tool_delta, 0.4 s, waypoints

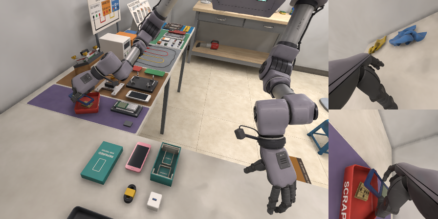R -349 531 669, -51 83 23, -54 -9 -84, 27, tips 14 18 109, 23 75 110, 5 45 63, -12 43 56, -28 40 51. L 314 488 243, -1 100 -1, -29 1 96, 96, tips 15 12 123, 26 -105 124, 5 -106 125, -16 -106 122, -40 -102 103. Base. Camera 585, 5 65 76, 100 -8 0

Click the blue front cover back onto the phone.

R572447448493504490485t502511497i499488496r500500500l500500500 L500500500500500500500
